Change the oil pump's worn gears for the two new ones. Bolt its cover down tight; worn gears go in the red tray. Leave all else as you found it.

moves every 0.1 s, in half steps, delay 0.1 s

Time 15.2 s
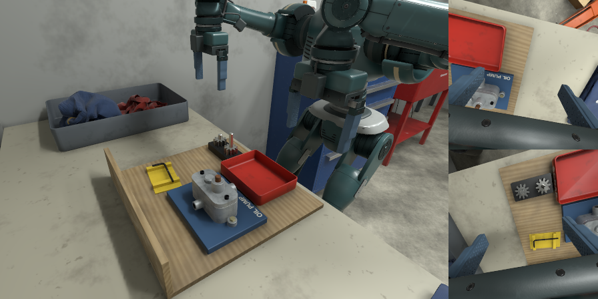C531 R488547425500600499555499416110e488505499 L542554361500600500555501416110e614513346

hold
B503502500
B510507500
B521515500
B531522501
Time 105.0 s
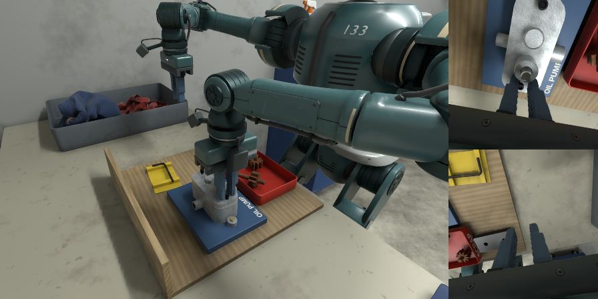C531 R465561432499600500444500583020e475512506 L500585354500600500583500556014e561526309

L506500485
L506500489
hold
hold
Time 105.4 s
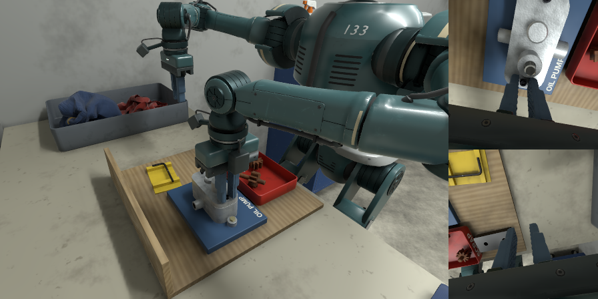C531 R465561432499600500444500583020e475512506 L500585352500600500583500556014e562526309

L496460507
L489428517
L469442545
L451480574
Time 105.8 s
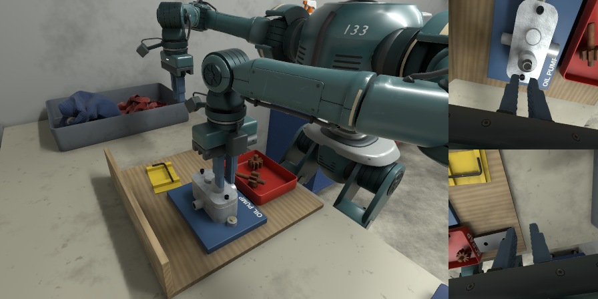C531 R465561432499600500444500583020e475511506 L499575355500600500583500556014e561523310

L441496589
L443498585
L465500552
L488502518
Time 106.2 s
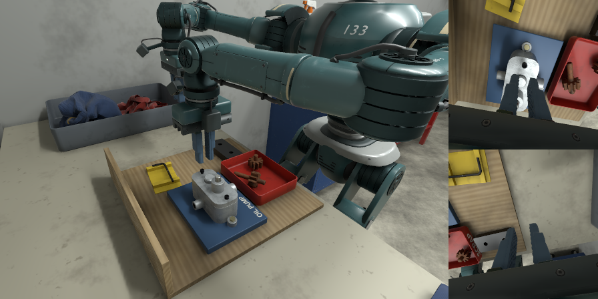C531 R465561432499600500444500583020e475512506 L487574372501600500583500555014e546521323

hold
hold
L500528500
L500554500
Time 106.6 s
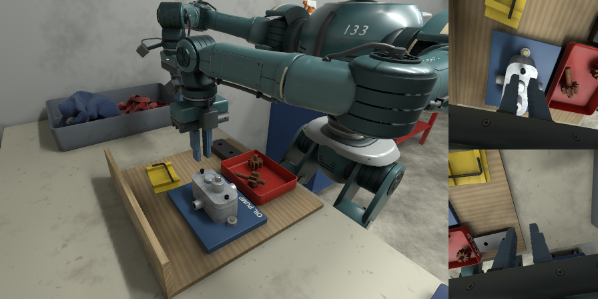C531 R465561432499600500444500583020e475512506 L487575373500600500583500556014e544521325

L500554500
L498536499
L499516502
L500504500
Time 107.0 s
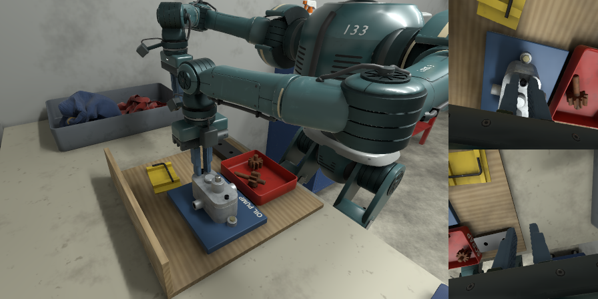C531 R465561432499600500444500583020e475512506 L486585373500600500583500556014e544526325

hold
hold
L507500492
L512500486
L514500491
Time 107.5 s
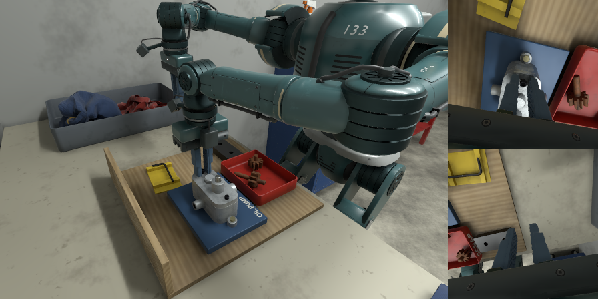C531 R465561432499600500444500583020e475512506 L487585373500600500583500556014e545527324

L512500504
L498500521
L484500534
L476500528
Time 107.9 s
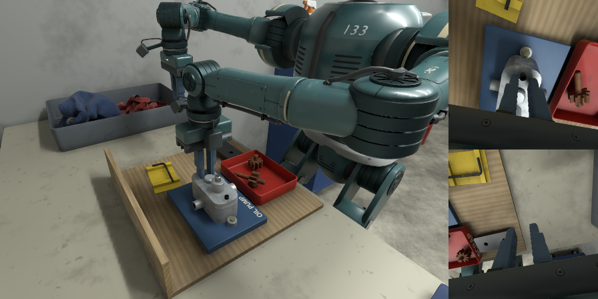C531 R465561432499600500444500583020e475512506 L488585372500600499583501556015e545527323

L478500502
L497500476
L515500467
L524500477
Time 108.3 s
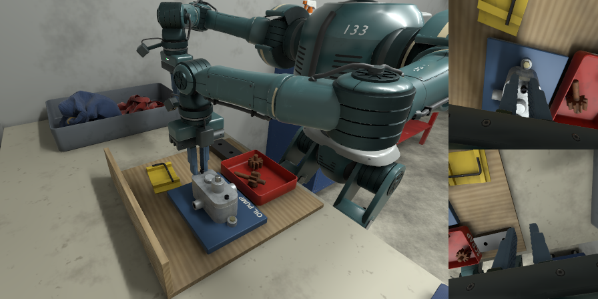C531 R465561433499600500444500583020e475512506 L486585373500600500583500555015e545527325

L522500498
L504500522
L484498534
L477498526
